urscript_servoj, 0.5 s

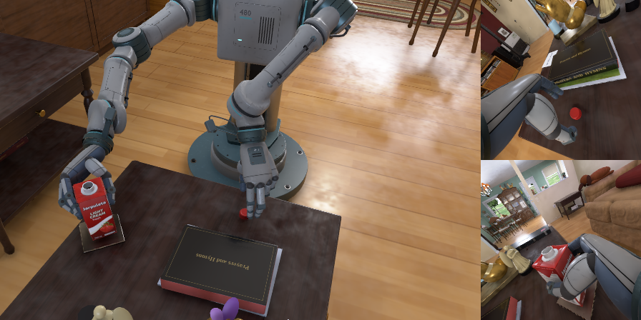R joints 73 32 108 52 -132 -27 116, 850 -211 98, 63 64 -44, 70 -71 -2, 48, tips 16 13 123, 21 77 123, 4 76 123, -12 75 120, -28 74 108. L joints 117 4 36 63 84 60 -114, 715 89 54, 1 0 -100, -90 -44 -1, 70, tips 15 -4 122, 23 -89 123, 7 -89 123, -8 -29 70, -17 -30 62. Torso joints 367. Camera 1324 144 683, -76 -10 -64, -19 98 6
servoj([1.2751, 0.5616, 1.8788, 0.9046, -2.3048, -0.4630, 2.0293]) # right
rq_move(122) # right
set_thumb([0.016, 0.013, 0.123]) # right
set_index([0.021, 0.077, 0.123]) # right
set_middle([0.004, 0.076, 0.123]) # right
set_ring([-0.012, 0.075, 0.120]) # right
set_little([-0.028, 0.074, 0.108]) # right
servoj([2.0357, 0.0717, 0.6304, 1.1062, 1.4728, 1.0526, -1.9891]) # left
rq_move(63) # left
set_thumb([0.015, -0.004, 0.122]) # left
set_index([0.023, -0.089, 0.123]) # left
set_middle([0.007, -0.089, 0.123]) # left
set_ring([-0.008, -0.029, 0.070]) # left
set_little([-0.017, -0.030, 0.062]) # left
set_torso([0.367])

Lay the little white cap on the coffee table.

servoj([1.2590, 0.5609, 1.8730, 0.8914, -2.3214, -0.4351, 2.0312]) # right
rq_move(163) # right
set_thumb([0.015, 0.033, 0.118]) # right
set_index([0.021, 0.070, 0.122]) # right
set_middle([0.004, 0.060, 0.119]) # right
set_ring([-0.012, 0.069, 0.119]) # right
servoj([2.1970, 0.1960, 0.6398, 1.2313, 1.4960, 1.1041, -2.0957]) # left
rq_move(0) # left
set_thumb([0.015, 0.010, 0.122]) # left
set_index([0.024, -0.103, 0.119]) # left
set_middle([0.007, -0.105, 0.123]) # left
set_ring([-0.009, -0.032, 0.076]) # left
set_little([-0.018, -0.032, 0.067]) # left
